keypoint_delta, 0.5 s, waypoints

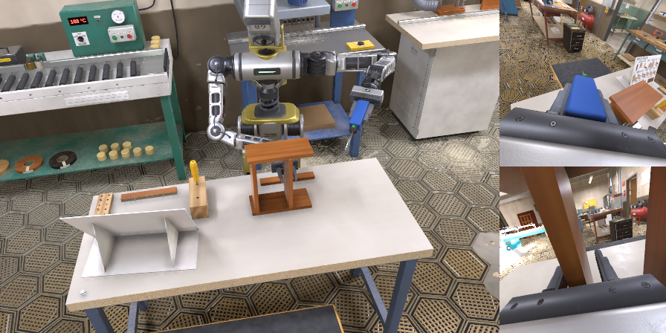R 85 1053 1258, 12 0 -99, -99 0 -12, 44. L 337 788 1259, -44 41 -80, -88 0 48, 42. Base. Camera 1194, -4 62 79, 100 7 0

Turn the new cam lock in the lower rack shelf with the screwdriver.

R500499500456501494544501505 L500499501508500494491500504 B500500500
